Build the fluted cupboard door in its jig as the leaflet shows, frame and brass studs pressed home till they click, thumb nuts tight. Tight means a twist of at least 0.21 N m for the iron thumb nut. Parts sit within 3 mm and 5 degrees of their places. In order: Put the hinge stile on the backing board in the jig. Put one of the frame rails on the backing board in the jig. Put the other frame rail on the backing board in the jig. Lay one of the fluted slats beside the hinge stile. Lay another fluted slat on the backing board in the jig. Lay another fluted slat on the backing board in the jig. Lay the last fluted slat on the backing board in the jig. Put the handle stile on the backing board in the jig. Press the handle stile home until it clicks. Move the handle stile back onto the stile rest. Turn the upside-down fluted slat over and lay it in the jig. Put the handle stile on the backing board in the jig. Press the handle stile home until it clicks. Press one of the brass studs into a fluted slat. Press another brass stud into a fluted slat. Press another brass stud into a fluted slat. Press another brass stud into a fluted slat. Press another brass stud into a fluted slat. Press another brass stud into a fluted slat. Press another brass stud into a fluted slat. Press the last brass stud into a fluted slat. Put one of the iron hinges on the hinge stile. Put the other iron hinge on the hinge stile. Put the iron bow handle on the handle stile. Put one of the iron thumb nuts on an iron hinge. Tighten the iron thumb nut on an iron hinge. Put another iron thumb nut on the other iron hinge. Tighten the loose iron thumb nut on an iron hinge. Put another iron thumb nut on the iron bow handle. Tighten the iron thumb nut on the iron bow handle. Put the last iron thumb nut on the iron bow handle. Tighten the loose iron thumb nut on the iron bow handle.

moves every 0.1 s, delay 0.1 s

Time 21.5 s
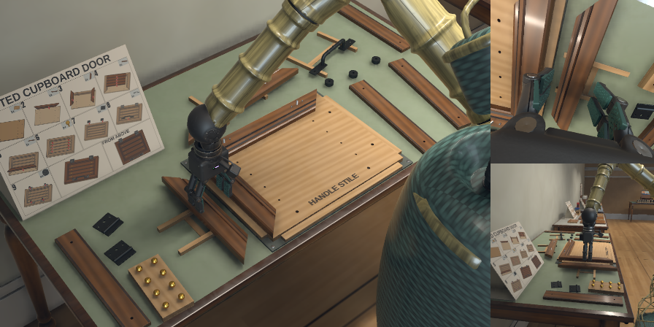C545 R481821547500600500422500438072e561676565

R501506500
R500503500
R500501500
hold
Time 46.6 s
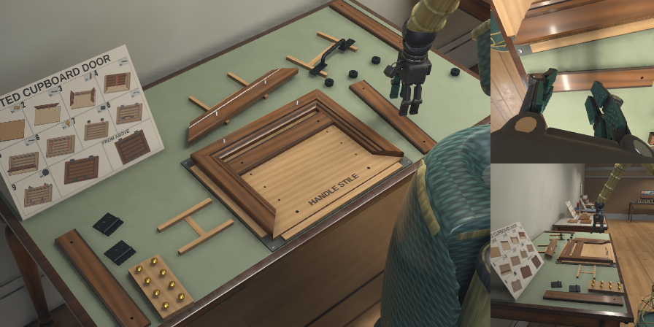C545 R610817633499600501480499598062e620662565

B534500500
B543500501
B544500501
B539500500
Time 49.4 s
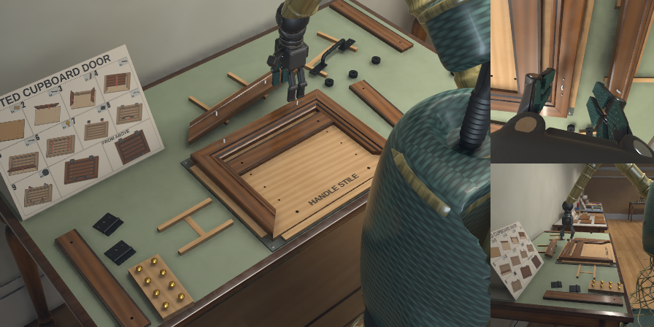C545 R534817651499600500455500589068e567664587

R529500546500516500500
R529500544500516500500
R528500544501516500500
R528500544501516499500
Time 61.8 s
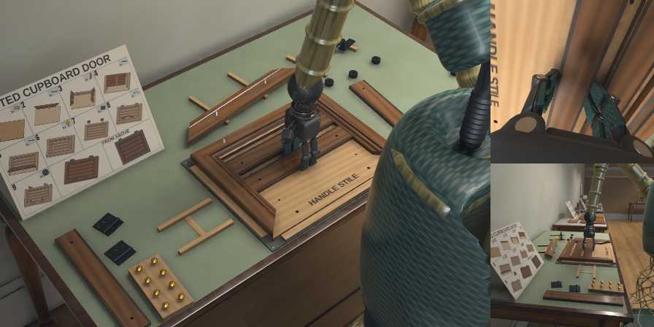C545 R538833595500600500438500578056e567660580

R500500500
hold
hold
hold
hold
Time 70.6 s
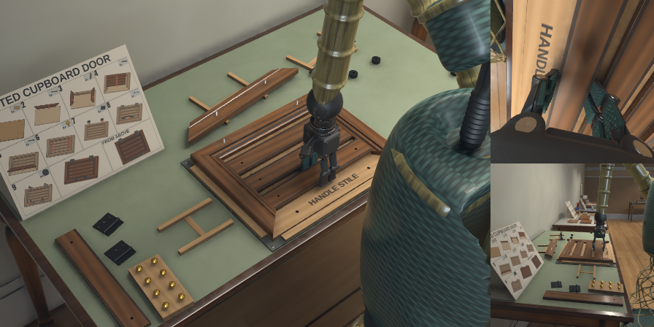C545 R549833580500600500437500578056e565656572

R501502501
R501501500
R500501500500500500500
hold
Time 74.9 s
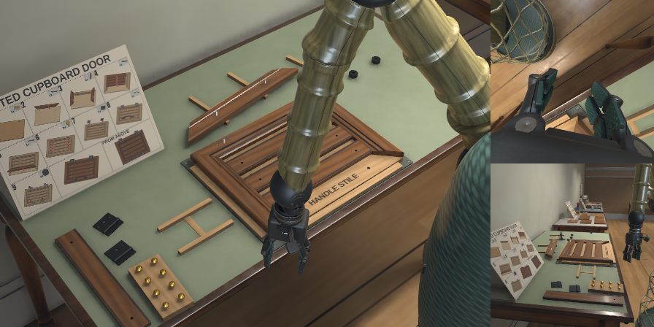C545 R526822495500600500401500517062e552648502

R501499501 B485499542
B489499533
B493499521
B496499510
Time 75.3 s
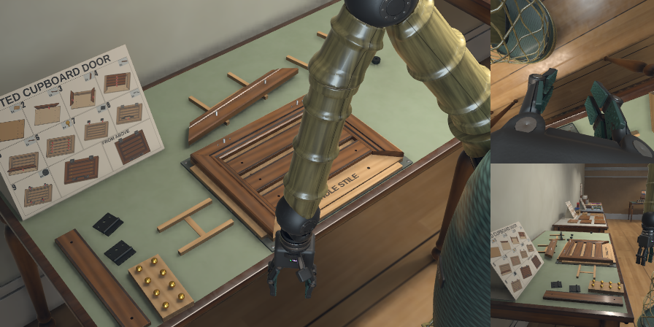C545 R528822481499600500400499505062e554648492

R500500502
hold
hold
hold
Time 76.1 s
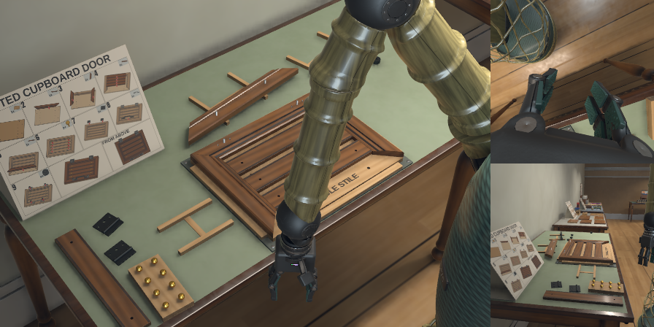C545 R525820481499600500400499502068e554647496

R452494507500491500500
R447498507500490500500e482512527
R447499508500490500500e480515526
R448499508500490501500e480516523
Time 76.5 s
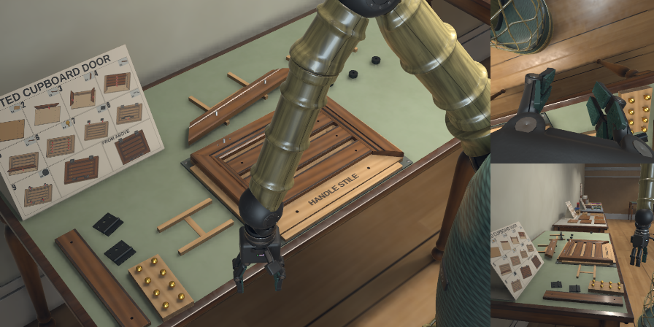C545 R504818484500600499401500488068e547652508

R448500508500490501500e480517522
R448501507501490501500e479520521
R447500508501490501500e480521520
R447499508500490501500
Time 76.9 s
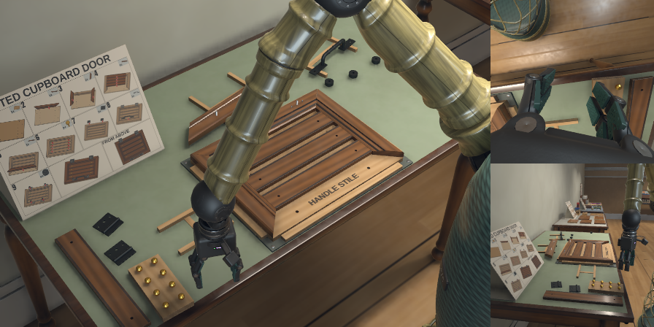C545 R481818488500600500404500473068e538660518

R448500507500490501500
R448500507500490501500
R448500507500490500500e480528517
R447500508500490500500e479530517
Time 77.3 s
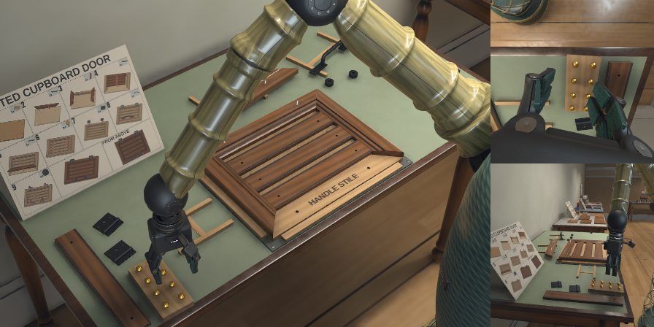C545 R458818492500600500409500458068e529672526

R447501508500490501500e480530512
R447502507500490501500e480533509
R448504507500490501500e480535506
R454509506500491501500e481535503
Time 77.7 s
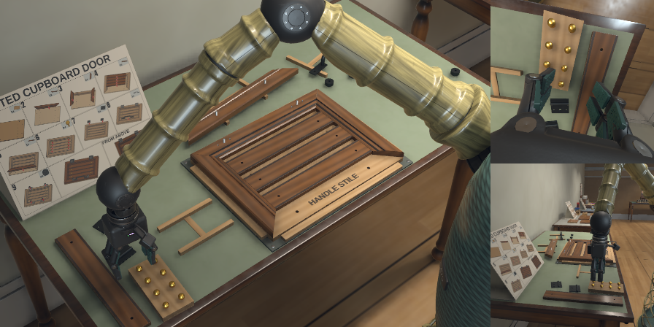C545 R435818496501600500417501445068e520687531

R462513505500493501500e483534500
R476516503500496501500e488526498
R488515500500498502500e492517498
R496512499
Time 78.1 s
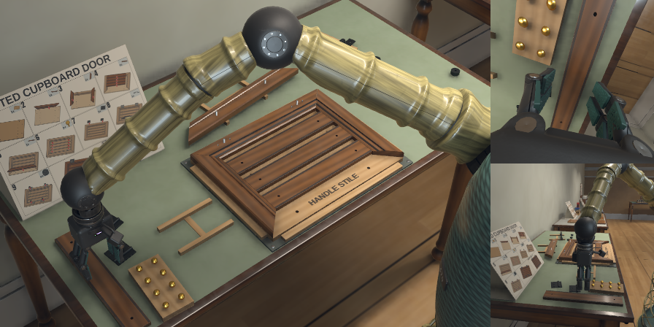C545 R421824498501600499422500438068e514699531

R500509499
R501505499
R501503499500500500500
hold
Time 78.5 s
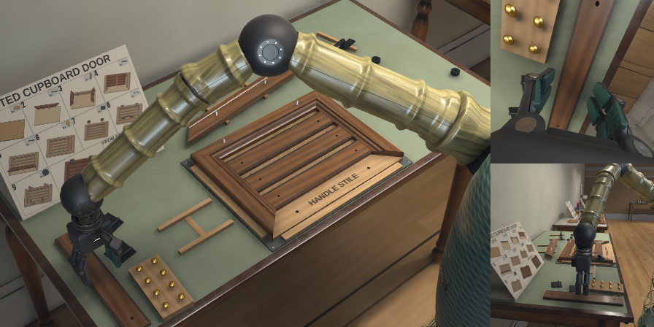C545 R420827498500600500422499437068e513700530

R500500499
hold
hold
R500508500
R500516500
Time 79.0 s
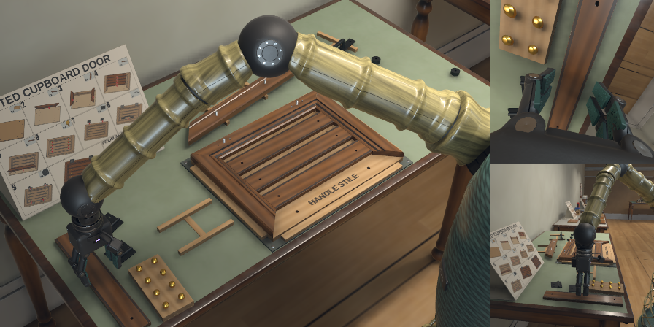C545 R420828498500600499422499437068e513701530

R500520499
R500519499
R500514500
R500508501
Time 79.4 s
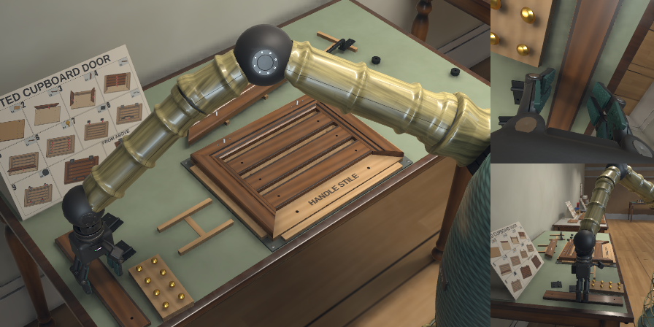C545 R420836498500600500422500437068e511706529

hold
R501501500
R501500500500500500476
hold
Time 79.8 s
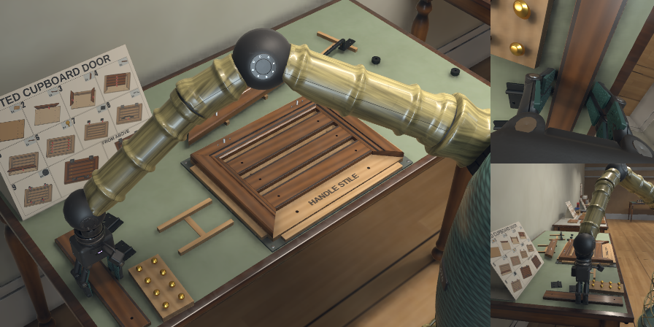C545 R420838498500600499422499437068e510707529

hold
hold
R500498500
R500488499
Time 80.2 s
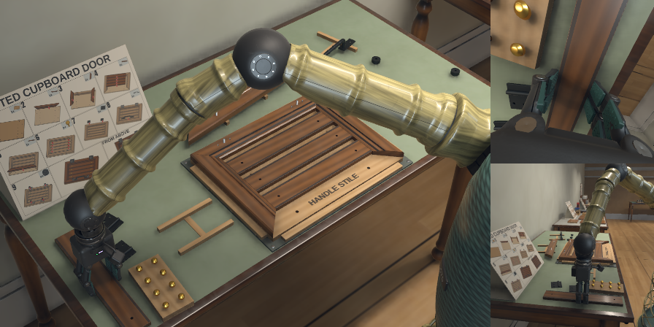C545 R420838498500600499422499437056e510707529

R500475499
R500463500e509479506
R500457500e511476507
R500456500e511476504
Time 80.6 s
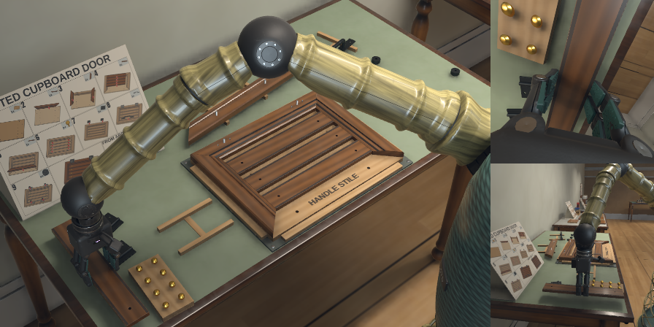C545 R420824498499600499422499437056e514698531

R500456499e511476503
R500456499e512477503
R500456500e512478502
R500459500e511481502
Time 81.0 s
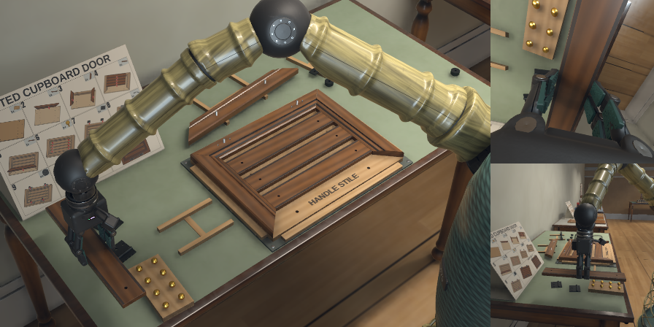C545 R420805498500600499422499437056e519688532

R499462500e510483502
R500470500
R500479499
R500490499
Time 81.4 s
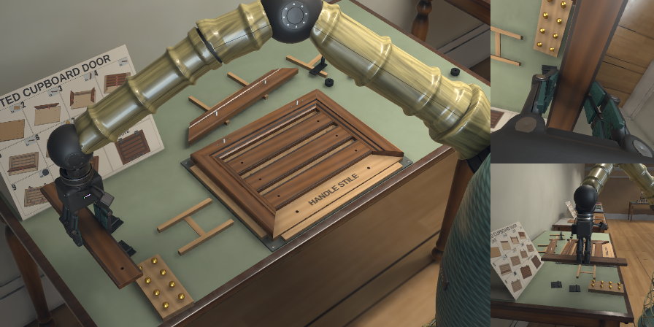C545 R420792498500600499422499437056e523682532

hold
R500499500
hold
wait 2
B500500497
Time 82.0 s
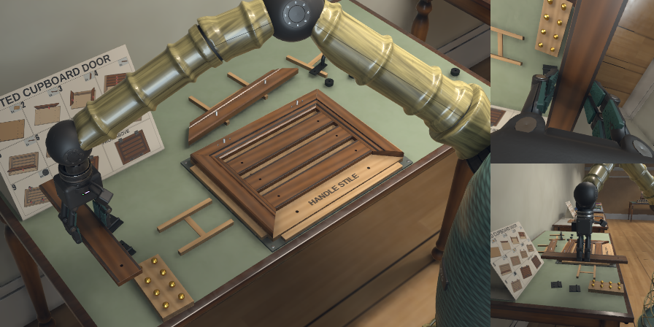C545 R420791498500600499422499437056e523681532

B500500488
B500500475
R501499502 B500500462
R501499503 B500500450
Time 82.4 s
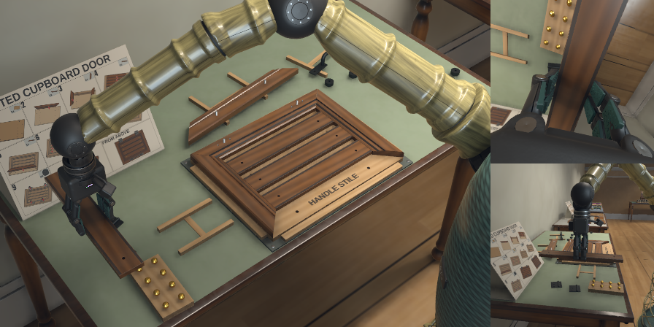C545 R422791510500600500419500441056e529681540

R501499502 B500500440
R501499501 B500500433
B499500428
R501499500 B499500425
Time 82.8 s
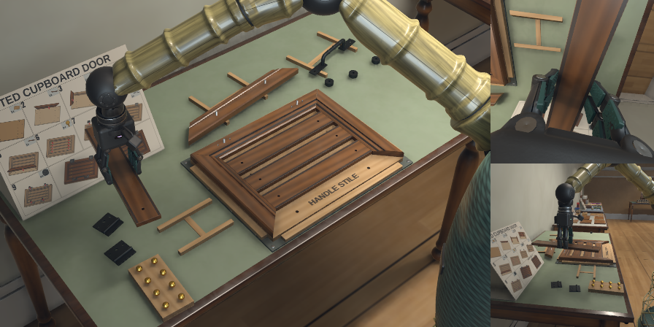C545 R437791551500600499409500458056e548681563

B500500426
B500500429
B500500434
B500500441
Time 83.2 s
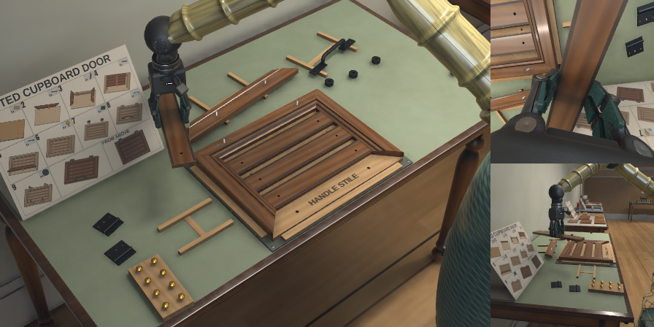C545 R463791596500600499402499479056e574681582

B499500451
R499499498 B499500462
B500500475
R498499498 B500500488
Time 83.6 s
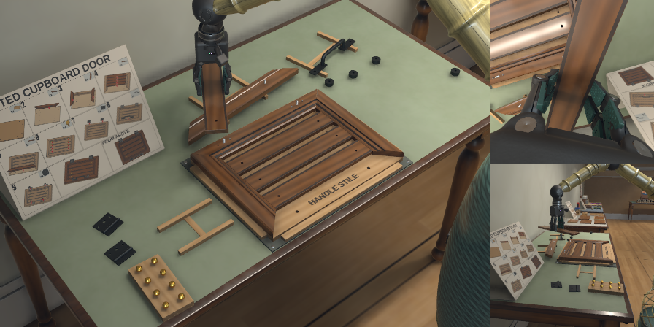C545 R484791619499600499400499492056e589681589

R498500498
hold
hold
hold
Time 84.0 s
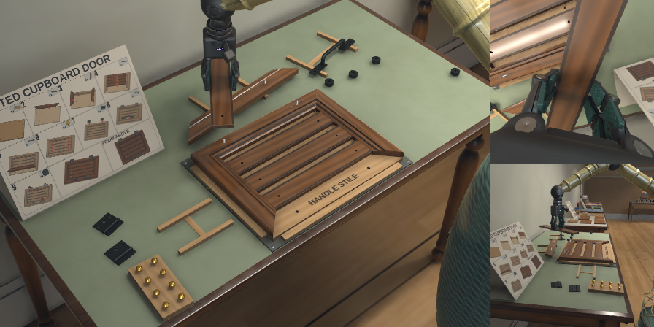C545 R486791620500600500400500493056e590681589

R500499500
hold
hold
hold
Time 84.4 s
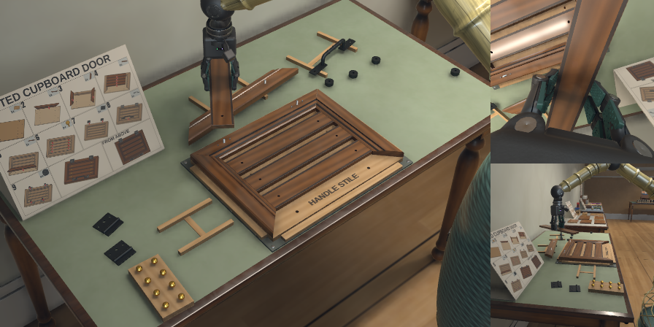C545 R485791620500600500400499493056e590681589

hold
R511503492500504500500
R523507484500508500500
R533509476500511500500
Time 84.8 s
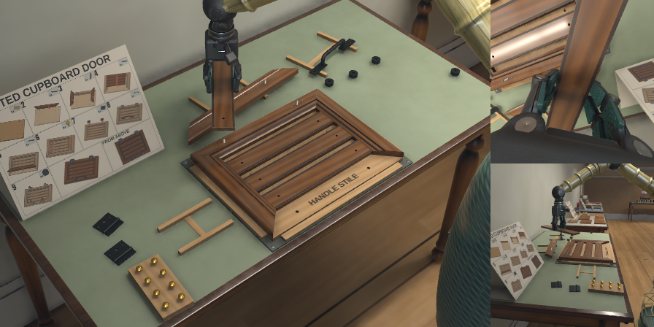C545 R490793617499600500400499499056e592677588

R539510472500514500500e517472489
R541512471500515500500e516473487
R542512471499515499500e514475485
R542512470499515499500e511477483
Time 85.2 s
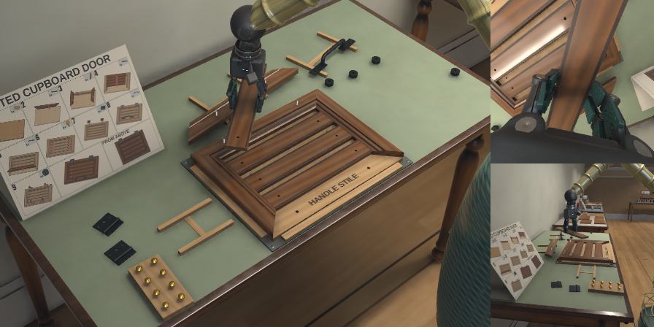C545 R508798605499600500402499521056e599665582

R541512470500514499500e509478481
R541513470500514499500
R541513470500515500500
R541512471500515500500
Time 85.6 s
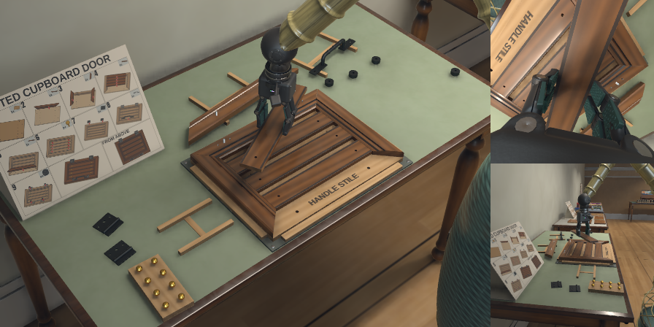C545 R525805591499600500410499543056e602656572

R541512471499514499500e504485479
R541512471499515499500e503487480
R541513471500515499500e500488478
R541514471500514499500e497490477
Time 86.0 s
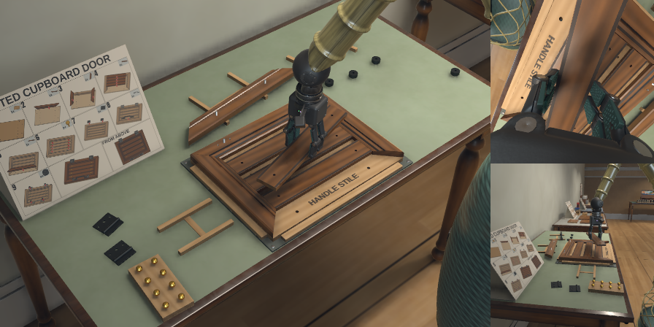C545 R543810579499600500422499562056e603649562

R540516471500514500500e494494478
R535518475500513500500
R530520479499510499500
R519520486499506499500
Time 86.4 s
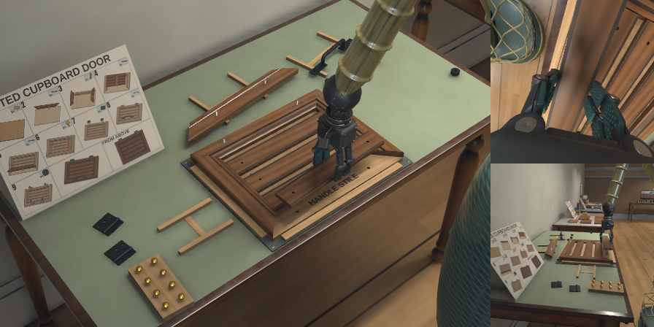C545 R559819567499600500435499576056e598648554

R509517493500503500500
R503512497
R501508499
R501505500
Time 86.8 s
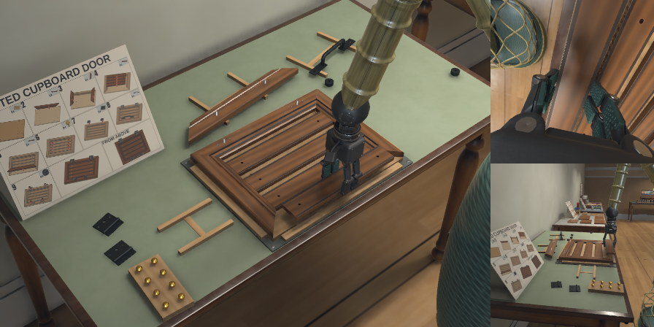C545 R561825565499600500437499578056e593652554

R500503500
hold
hold
R500499500500501500500
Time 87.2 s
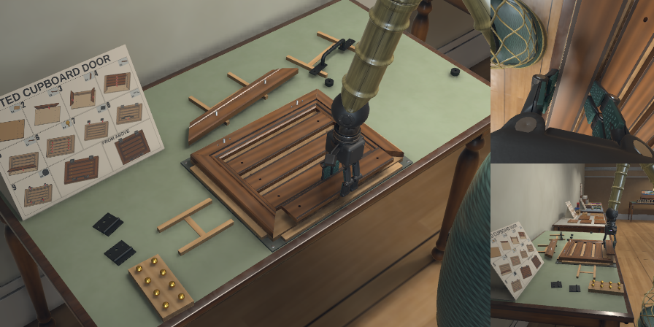C545 R561826566499600500437499578056e593653554

hold
R500500500
R501504501501500499500
R502508502502500498500
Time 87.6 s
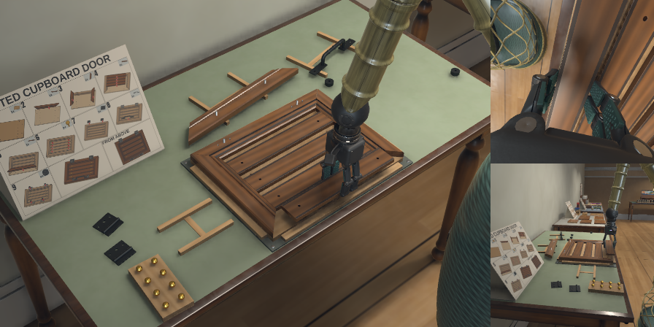C545 R562826566500600501438499578056e591653554

R501509501502500497500
R500508500502500497500
R500505499
R499503499501500500500
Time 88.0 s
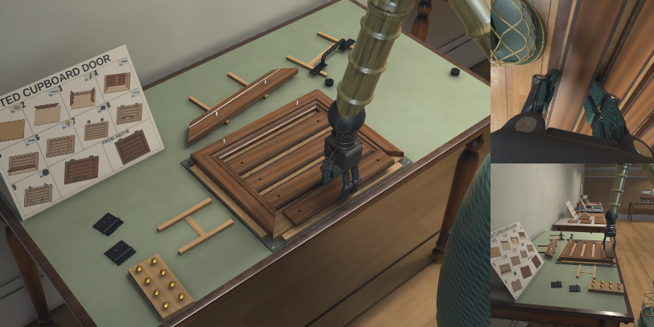C545 R562830566503600503438500578056e586656550

R498502498
R497501497
hold
R500501499499500501500
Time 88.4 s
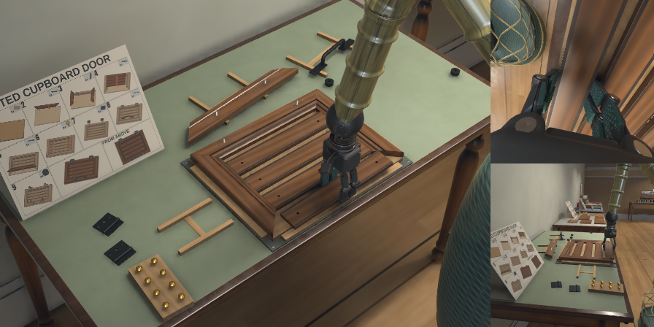C545 R561831565503600504438499578056e585657549

R501502500498500502500
R501503501498500502500
R501503501498500502500
R501503501499500502500
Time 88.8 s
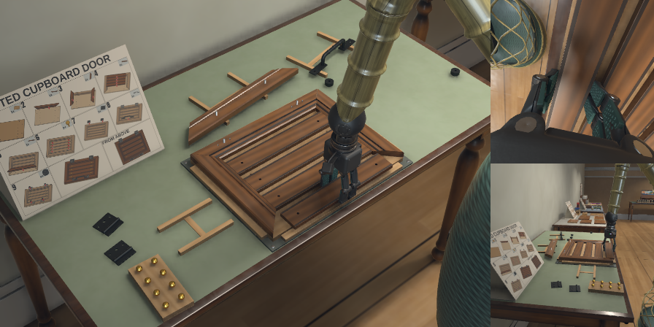C545 R561832566500600501438500578056e586658554

R501503501
R501502500
hold
R500501499500500500500
hold
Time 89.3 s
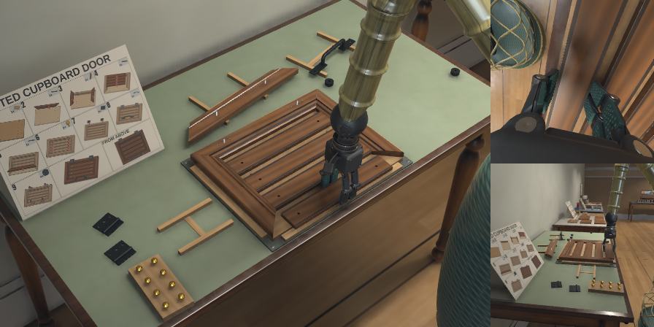C545 R561833566499600500438499578056e586658556

hold
R500499500
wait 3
R500500500500500500510
R500500500500500500506
hold
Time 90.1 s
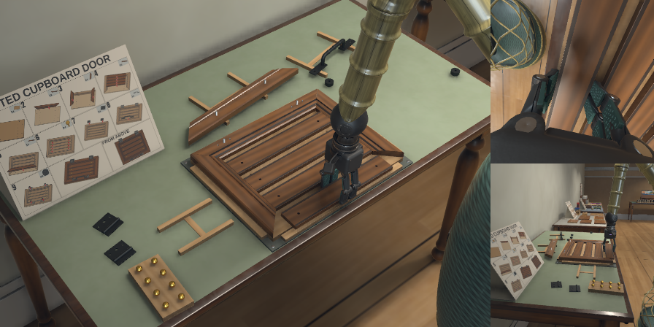C545 R561833566499600500438499578060e587658556

hold
R500498499
R500494499
R500491499
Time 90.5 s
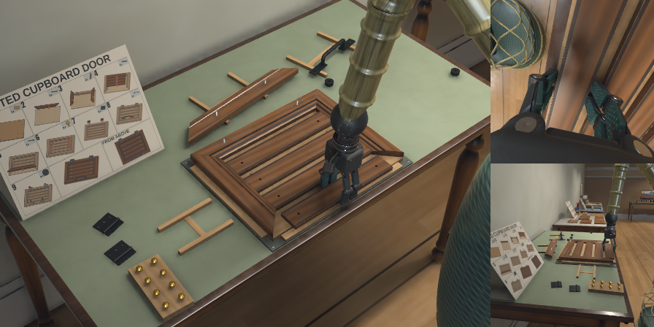C545 R561833566499600500438499578062e587657555

R501488499
R503488496500500500460
R507491491500500500460
R510495487500500500460
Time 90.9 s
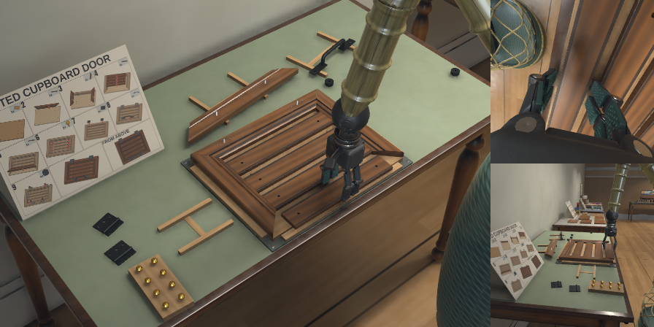C545 R562828564499600500438499578054e591653553

R513498484500500500460
R513500484500500499479
R510503487
R507506491
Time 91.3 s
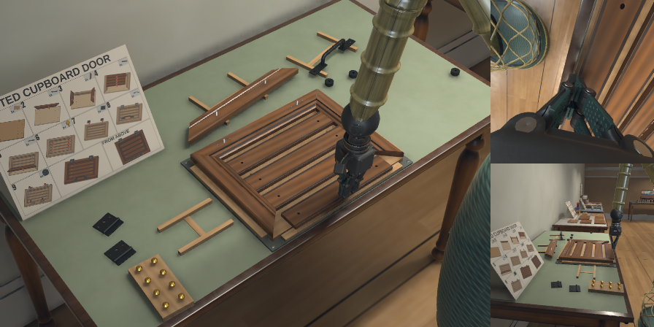C545 R568827558500600501438499578000e590652548

R504509495
R501511499
R499511501
R497508503
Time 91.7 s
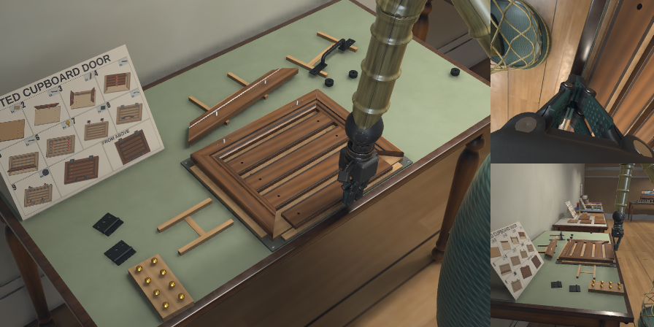C545 R569832556500600500438500578000e586656549

R494504507
R492502510
R489500513
R487500516
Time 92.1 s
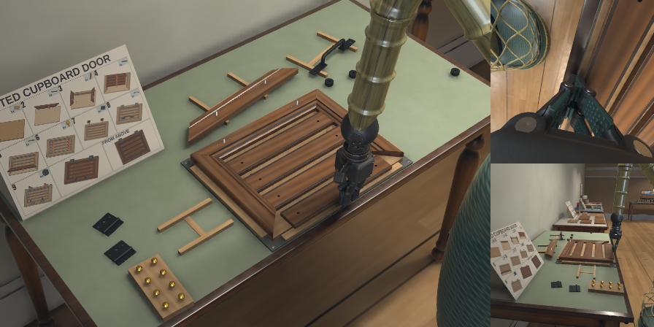C545 R566833560500600500438500578000e585658552

R487500516
R487500517500500501500
R487500517
R488500515
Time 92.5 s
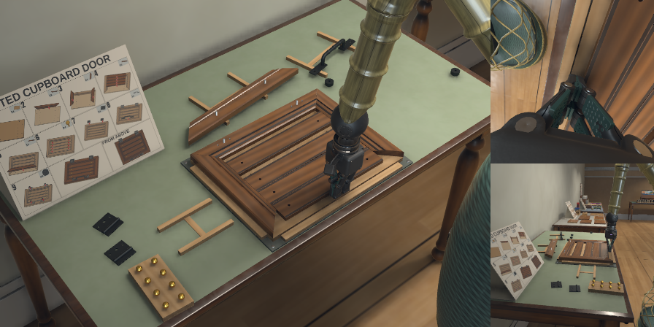C545 R561833567500600500438500579000e587659557

R490500512e501503508
R492500509e501503507
R494500507
R495500505
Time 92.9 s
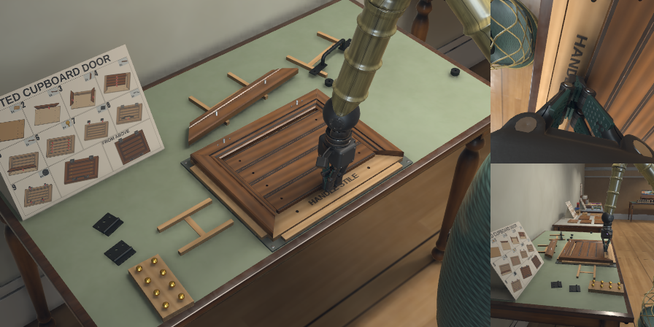C545 R557833571500600500438500578000e587660560

R497500503
hold
hold
R499488500
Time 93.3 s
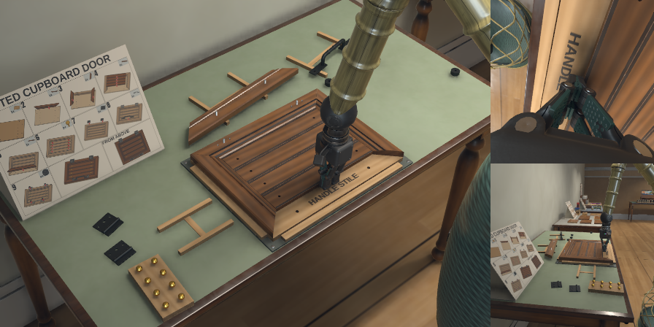C545 R556833572499600500438500578000e587660560

R497477503500500500540
R489472515500499500540
R479475530500499500540
R469484542501499501540e512502519
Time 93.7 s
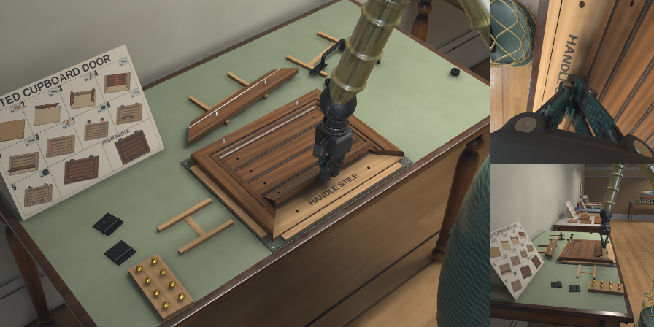C545 R554823576500600499437501578015e595654561

R467497546500498501539
R469501544500498500500
R470499542501498500500
R470498541501498500500
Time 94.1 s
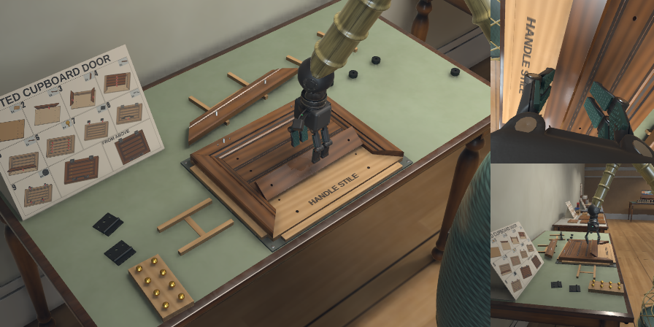C545 R540821595500600500435500576071e595660571

R469499541500498500500e498519525
R469499543500498501500
R470499543501498501500
R470499541501498501500
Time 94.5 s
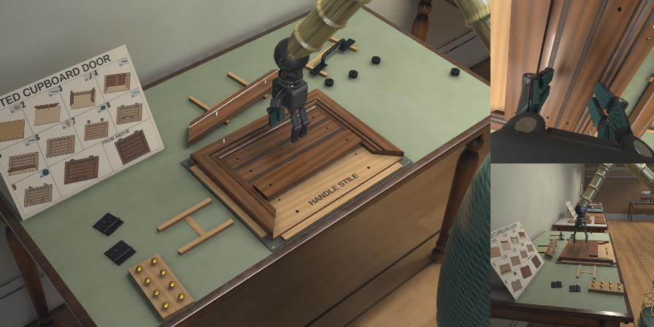C545 R527820614500600499433500574072e594670582

R469499541501498500500e493526520
R470499542500498500500
R470499543500498501500
R469499541501498501500
